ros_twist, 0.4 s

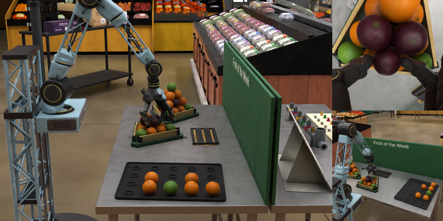R 545 4 104, 0 0 -100, 84 55 0, 48, tips 0 -38 176, 30 106 172, 0 33 178, -30 95 176. Base. Camera 487 -2325 845, 5 96 -28, 100 -5 -1

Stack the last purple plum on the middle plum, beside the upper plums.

twist: {linear: {x: 0.000, y: 0.000, z: 0.004}, angular: {x: 0.00, y: 0.00, z: 0.00}}
gripper: {position: 0.049}
thumb: {thumb_x: 0.000, thumb_y: -0.015, thumb_z: 0.002}
index: {index_x: 0.000, index_y: -0.004, index_z: 0.004}
middle: {middle_x: 0.000, middle_y: 0.025, middle_z: 0.004}
ring: {ring_x: 0.000, ring_y: 0.000, ring_z: 0.000}
cmd_vel: {linear: {x: 0.000, y: 0.000}, angular: {z: 0.000}}
